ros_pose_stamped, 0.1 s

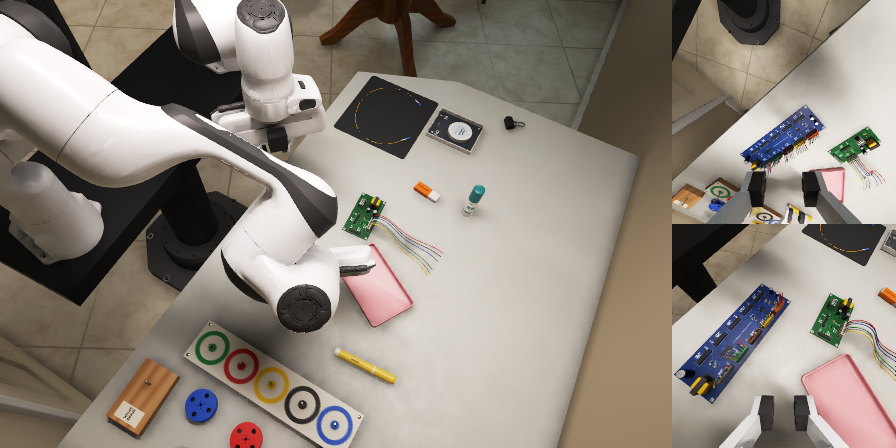R 661 -231 104, -25 60 -76, 86 49 10, 16. L 497 -97 172, 2 -7 -100, 71 70 -3, 30. Camera 827 -552 859, -19 45 -87, 90 44 4
right_pose: {position: {x: 0.6607, y: -0.2314, z: 0.1036}, orientation: {x: -0.457, y: -0.821, z: -0.213, w: 0.270}}
right_gripper: {position: 0.0164}
left_pose: {position: {x: 0.4973, y: -0.0966, z: 0.1722}, orientation: {x: 0.384, y: 0.923, z: -0.027, w: 0.023}}
left_gripper: {position: 0.0300}

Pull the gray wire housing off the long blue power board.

right_pose: {position: {x: 0.6411, y: -0.2431, z: 0.1010}, orientation: {x: -0.488, y: -0.785, z: -0.249, w: 0.290}}
left_pose: {position: {x: 0.5136, y: -0.1207, z: 0.1541}, orientation: {x: 0.452, y: 0.891, z: -0.036, w: 0.035}}
